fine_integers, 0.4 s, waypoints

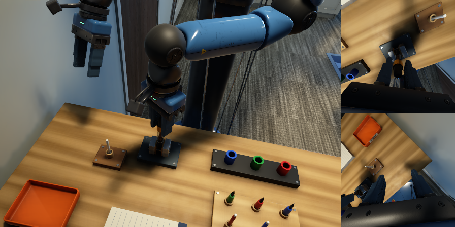R 325 -237 193, 42 -4 -91, -35 -93 -12, 59. L 359 -5 120, 0 0 -100, -38 -92 0, 29. Base. Camera 721 149 580, -65 -24 -73, -40 91 6
32538,-23679,19278,-29665,5866,-6697,5900,35948,-482,12027,-30795,6154,36,2889,0,0,0

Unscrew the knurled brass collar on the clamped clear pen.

32528,-23671,19215,-29666,6006,-6576,5901,35974,-488,12062,-30810,6100,33,0,-48,-29,-9
